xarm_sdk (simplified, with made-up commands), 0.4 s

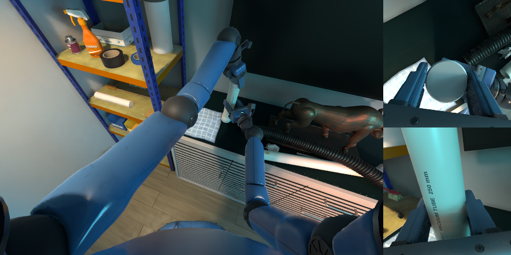R 704 -206 185, 95 32 0, 32 -95 1, 49. L 703 -208 313, 20 -37 -91, -88 -48 0, 56. Camera 105 0 757, 60 0 -80, 0 -100 0
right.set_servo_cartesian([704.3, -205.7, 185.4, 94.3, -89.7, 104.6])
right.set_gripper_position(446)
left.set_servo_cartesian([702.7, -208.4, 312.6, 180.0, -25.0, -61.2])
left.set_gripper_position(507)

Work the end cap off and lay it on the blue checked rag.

right.set_servo_cartesian([703.0, -205.6, 180.0, 119.8, -89.7, 79.0])
right.set_gripper_position(357)
left.set_servo_cartesian([702.9, -207.9, 345.9, 179.8, -24.9, -61.0])
left.set_gripper_position(421)
